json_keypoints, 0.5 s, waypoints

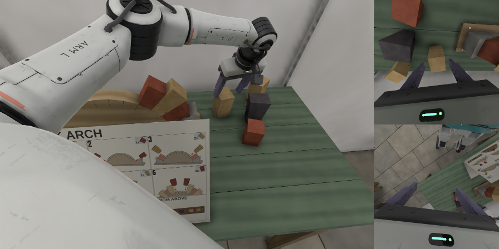R 411 -160 1237, 0 0 -100, 0 100 0, 128. L 662 230 934, 21 27 -94, -78 63 0, 80. Base. Head 35 49. Camera 134 45 1369, 54 38 -75, 57 -82 0
{"right": {"points": [411.2, -159.8, 1356.9, 411.2, -233.7, 1236.8, 411.2, -85.7, 1236.9]}, "left": {"points": [636.3, 197.2, 1046.3, 622.8, 260.9, 933.8, 700.8, 198.4, 933.4]}, "base": [0.0, 0.0, 0.000], "head": [0.610, 0.855]}

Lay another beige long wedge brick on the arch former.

{"right": {"points": [411.2, -159.9, 1356.9, 411.1, -233.8, 1236.9, 411.2, -85.8, 1237.0]}, "left": {"points": [649.5, 214.9, 984.0, 636.1, 278.5, 871.4, 714.0, 216.0, 871.2]}, "base": [0.1, 0.0, 0.000], "head": [0.608, 0.855]}
